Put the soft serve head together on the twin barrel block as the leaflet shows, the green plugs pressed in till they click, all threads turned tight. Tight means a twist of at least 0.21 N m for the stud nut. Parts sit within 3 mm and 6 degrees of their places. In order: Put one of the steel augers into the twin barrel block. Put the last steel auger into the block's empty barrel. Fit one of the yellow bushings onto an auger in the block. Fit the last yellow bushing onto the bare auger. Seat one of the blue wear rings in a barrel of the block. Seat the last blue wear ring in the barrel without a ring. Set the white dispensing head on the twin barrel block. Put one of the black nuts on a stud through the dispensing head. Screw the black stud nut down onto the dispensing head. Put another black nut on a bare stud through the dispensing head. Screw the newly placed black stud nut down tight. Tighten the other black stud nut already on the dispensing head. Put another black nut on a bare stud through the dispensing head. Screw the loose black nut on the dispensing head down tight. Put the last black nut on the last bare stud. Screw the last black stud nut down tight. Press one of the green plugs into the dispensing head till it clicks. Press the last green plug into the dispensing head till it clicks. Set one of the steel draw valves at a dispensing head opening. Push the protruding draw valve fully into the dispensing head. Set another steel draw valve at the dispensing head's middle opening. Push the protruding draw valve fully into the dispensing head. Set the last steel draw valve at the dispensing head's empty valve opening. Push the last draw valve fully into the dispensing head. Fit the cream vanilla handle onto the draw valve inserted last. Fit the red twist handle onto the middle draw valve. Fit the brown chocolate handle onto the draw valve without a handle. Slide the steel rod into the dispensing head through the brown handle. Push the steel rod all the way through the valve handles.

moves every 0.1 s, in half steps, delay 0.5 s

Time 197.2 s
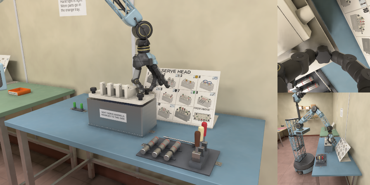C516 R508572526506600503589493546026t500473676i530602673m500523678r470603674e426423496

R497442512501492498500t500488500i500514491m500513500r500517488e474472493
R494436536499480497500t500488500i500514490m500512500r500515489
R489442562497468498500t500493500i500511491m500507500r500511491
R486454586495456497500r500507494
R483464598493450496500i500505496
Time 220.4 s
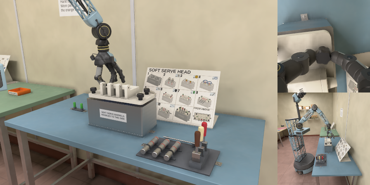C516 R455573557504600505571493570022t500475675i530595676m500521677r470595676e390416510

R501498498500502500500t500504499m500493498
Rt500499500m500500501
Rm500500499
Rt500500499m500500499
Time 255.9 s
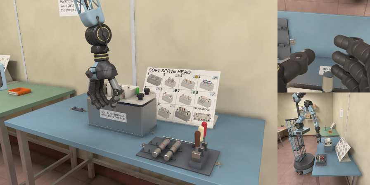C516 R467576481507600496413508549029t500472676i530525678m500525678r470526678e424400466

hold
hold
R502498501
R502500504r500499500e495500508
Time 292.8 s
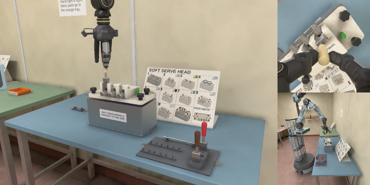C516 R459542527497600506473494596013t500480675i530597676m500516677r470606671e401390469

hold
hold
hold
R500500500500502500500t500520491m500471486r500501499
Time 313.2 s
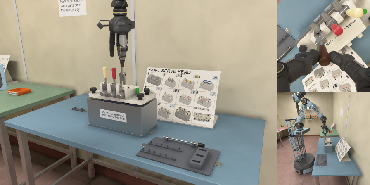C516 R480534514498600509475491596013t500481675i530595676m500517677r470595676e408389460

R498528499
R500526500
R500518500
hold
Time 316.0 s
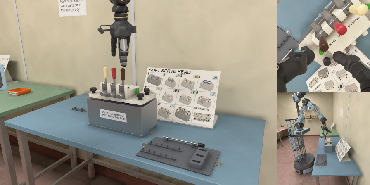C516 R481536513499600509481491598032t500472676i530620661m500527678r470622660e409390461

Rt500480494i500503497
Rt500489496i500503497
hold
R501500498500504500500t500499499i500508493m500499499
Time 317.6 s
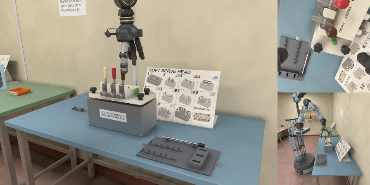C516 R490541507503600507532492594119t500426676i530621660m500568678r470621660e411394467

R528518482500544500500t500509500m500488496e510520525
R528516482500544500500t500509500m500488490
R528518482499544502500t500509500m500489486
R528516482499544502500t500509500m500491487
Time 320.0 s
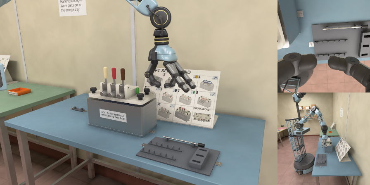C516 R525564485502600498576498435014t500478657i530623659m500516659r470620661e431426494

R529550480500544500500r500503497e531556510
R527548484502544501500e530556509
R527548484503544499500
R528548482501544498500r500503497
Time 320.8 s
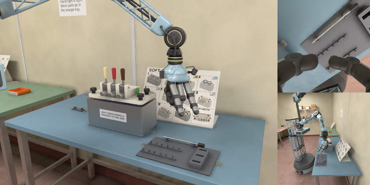C516 R537583478499600499521499402016t500479658i530623659m500518660r470622659e445448498

R527548484501544498500
R526548481501544498500e523554493
R525546483501540498500e520552494
R522538488501534498500e516542493
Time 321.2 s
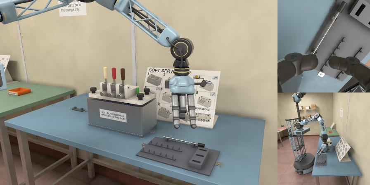C516 R543593474499600499488499401016t500479658i530623659m500518660r470622659e451459497

R513522491501520498500e510524495
R505508496501508498500
hold
hold
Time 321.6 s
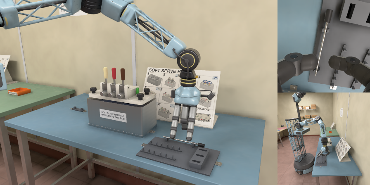C516 R549603470499600500458500409016t500479658i530623659m500518660r470622659e456471496

R499518502
R499536502
R499546502
R500540500
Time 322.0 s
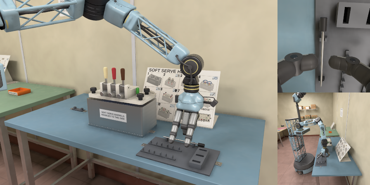C516 R550606469500600500449500414016t500479658i530623659m500518660r470622659e457474495

R500536500
R500532500
R497520501
R500506500
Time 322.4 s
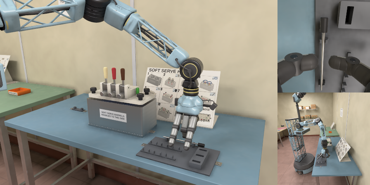C516 R550612470500600500449500414016t500479658i530623659m500518660r470622659e458478494

R500498500
hold
Rt500502500i500502498m500498500r500502498
Rt500505500m500495500
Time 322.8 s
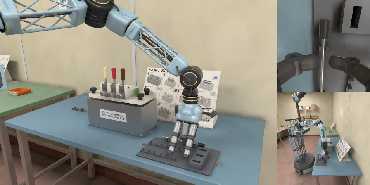C516 R550619470500600500449500414016t500479658i530623659m500518660r470622659e460482494

Rt500505500m500495500
Rt500505500m500495500r500503497
Rt500504500m500495500
Rt500504500m500495500
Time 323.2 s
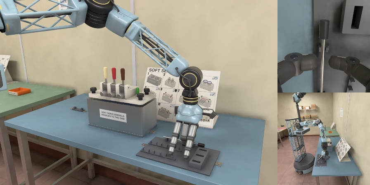C516 R550619470500600500449500414016t500479658i530623659m500518660r470622659e460482494

Rt500504500m500495500
Rt500504500
Rt500502498i500502498m500495497
Ri500501499r500502498
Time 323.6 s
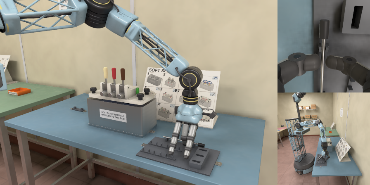C516 R550618470500600500449500414004t500485658i530622659m500512660r470621660e460482494

Rt500503497i500499500m500493496r500501499
Rm500494497r500501499
Rt500504498i500501499m500493497r500501499
Ri500502498r500501499
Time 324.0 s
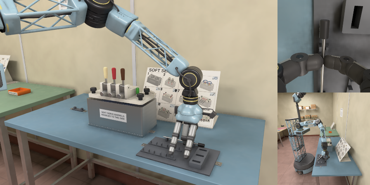C516 R550618470500600500449500414000t500487659i530622660m500509661r470621661e460482494

Rt500505498m500492496r500501499
hold
R500494500t500506497i500503497m500491495r500501499
R500488500i500503497m500490494
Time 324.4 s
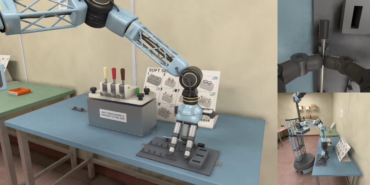C516 R550618470500600500449500414000t500487658i530616664m500508660r470618663e460482494

R500484500
R500482500t500507496i500504497m500488493r500502498
R500474500e494488506
R497464501t500508496i500504497m500487492r500503498e490480508
R491454506t500508495i500502498m500486491r500504497e484466511
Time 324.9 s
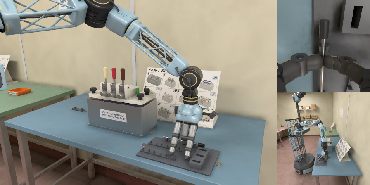C516 R550618470500600500449500414000t500487658i530614666m500508660r470615665e460481494

R485444512e480456513
R474430519t500509494i500501499m500484490r500502499e467444522
R463418524e458432526
R458408530t500510494m500483489e449426529
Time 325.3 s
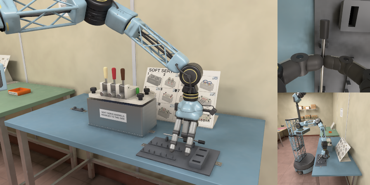C516 R550613470500600500449500414000t500487658i530614666m500508661r470612667e458477495

R456404529i500503498m500482488r500498501e446426525
R458404530t500511493r500497502e443428523
R458404530i500502498m500481487r500496503e442432520
R455404531t500512493r500495503e439432518
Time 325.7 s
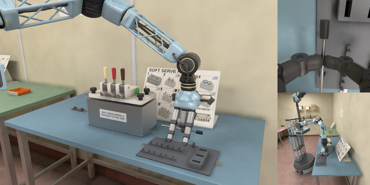C516 R546601473500600501449501414000t500487658i530611668m500508661r470614666e452466499

R450414535t500512492m500480486e437436517
R438442542t500513492i500495503m500479485r500497502e436450523
R430476551i500493505r500495503e435466528
R436502545t500513491i500492505m500478484e451484526
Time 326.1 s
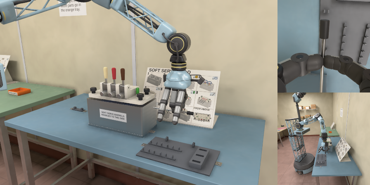C516 R537581479501600501449501414000t500487658i530613667m500508661r470613667e440450504

R454512532e467494519
R476512516t500514491m500476483r500497501
R492506505501500503500t500515490i500497501m500476482r500497501
Ri500497502m500475482r500496502
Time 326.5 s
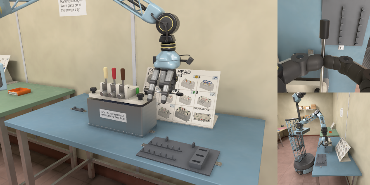C516 R526566486501600501449501414000t500488658i530610668m500508661r470608670e426439508

Ri500496502m500475481r500496502
R498500503t500516489i500496502m500474480
R487500509500498500500
R478498512i500497501m500473479r500497501
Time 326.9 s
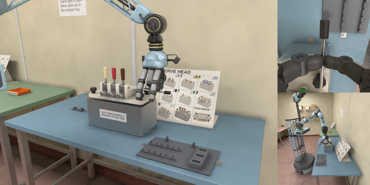C516 R517568492500600500449500414000t500488658i530604672m500508661r470602673e422438511

R475498513
R479498511i500497501r500498501
R486500508
R489498507
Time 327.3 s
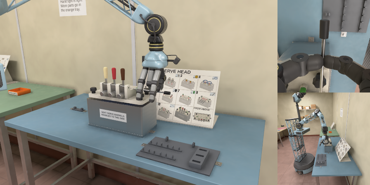C516 R517568492499600501450500414000t500488658i530599675m500508661r470598675e421438511

R492500505
R496500502
hold
hold
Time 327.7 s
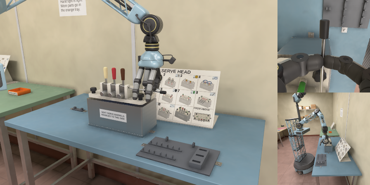C516 R513568495499600501450500413000t500488658i530595676m500508661r470596676e418436512

R483500508
R467500519
R456498524e463490514
R455500526e462492516
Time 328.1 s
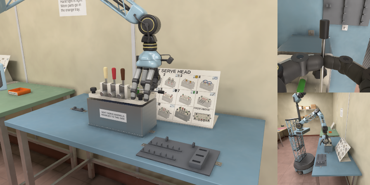C516 R511568496499600501450500413000t500488658i530595676m500508661r470595676e417435512

R457500523e464490513
R459500524e465488511
R457500523e463490510
R458500526
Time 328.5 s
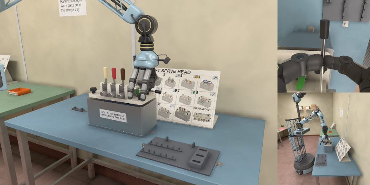C516 R506568499499600501450500413000t500488658i530595676m500508661r470595676e412434514

R459500524
R464500520
R475502513
hold
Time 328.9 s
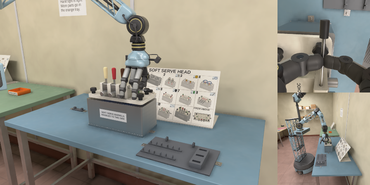C516 R497568504499600501450500413000t500488658i530595676m500508661r470595676e405431516

hold
hold
Rt500509495m500485490
R500502500500502500500t500499500m500499500
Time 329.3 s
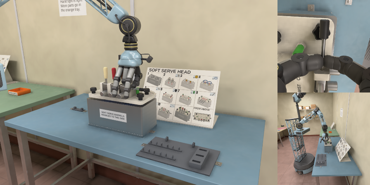C516 R490568507500600501450500413000t500488658i530595676m500508661r470595676e399430517

Rm500501500
R500502500500500500500t500499500
Rt500499500m500502500
R504498498t500498500
R516486489t500494500i500502499m500506500r500502499
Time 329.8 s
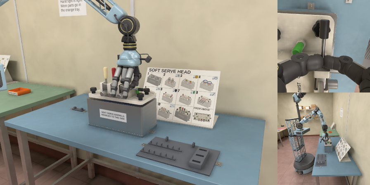C516 R490568508499600501450500413000t500488658i530595676m500508661r470595676e398429517

R533476478t500491500i500515492m500509500r500515492
R550484465i500520489m500509500r500520489
R561502456t500496500i500519488r500519488e554518489
R562512454500498500500t500499500i500514490r500514489
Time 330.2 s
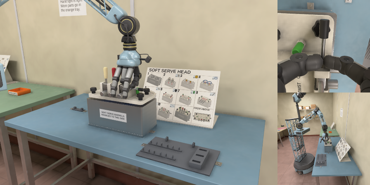C516 R490568508499600501450500414000t500486658i530595676m500509661r470595676e398429517

R553514458i500510492r500510492
R528518466i500507495
R505524473t500501500
R489518488i500501499r500501499
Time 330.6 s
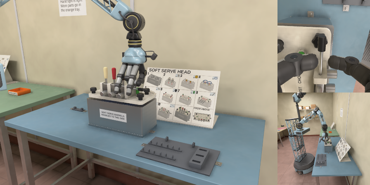C516 R499565501499600501450500414017t500478658i530614666m500519661r470614666e406430515

R481508500i500501499
R478502509
R481500512
R489500507r500502498
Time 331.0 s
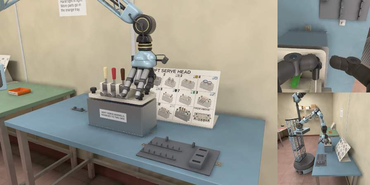C516 R506569494499600501450500413018t500478658i530624657m500520661r470624657e414433512

hold
hold
hold
R486500508
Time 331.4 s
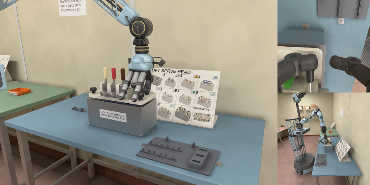C516 R502570495500600501450500413018t500478658i530623658m500520661r470623659e412432513

R473500516
R467500519e468496513
R468500518e468496513
R470500517
R474498515
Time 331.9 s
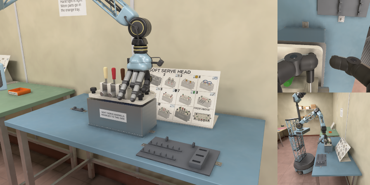C516 R501570495500600501450500413018t500478658i530623658m500520661r470623659e410432513

R483500508
R493500503
R496500502500500500500
hold
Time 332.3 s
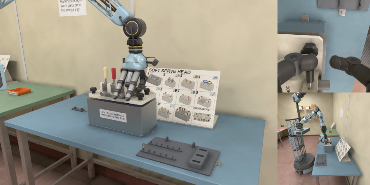C516 R495571499500600501450500413018t500478658i530623658m500520661r470623659e404430515

R500500500
R517494492
R534482479
R549460463
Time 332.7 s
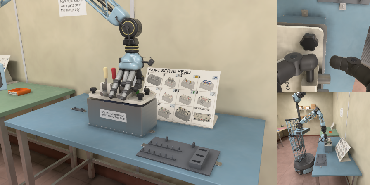C516 R492570500500600501450500413018t500478658i530623658m500520661r470623659e403430516

R554442456
R556430452r500503497
R556430452e524482473
R556430452e525486475
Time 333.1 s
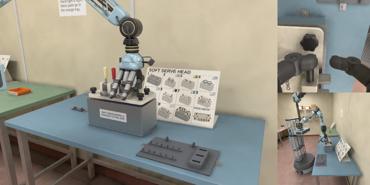C516 R494569500500600500450500413018t500478658i530623658m500520661r470623659e405430515

R551434456
R541446464
R530462474
R517480487
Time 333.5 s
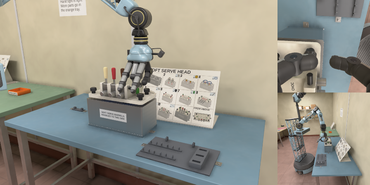C516 R505557491500600501450501413018t500478658i530623658m500520661r470623659e411426509

hold
hold
R500500500
hold
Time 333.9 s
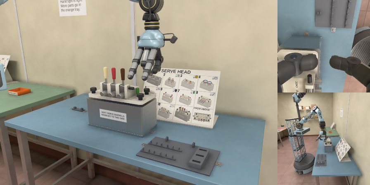C516 R515545482500600501450501413018t500478658i530623658m500520661r470622659e415423504

hold
hold
hold
hold
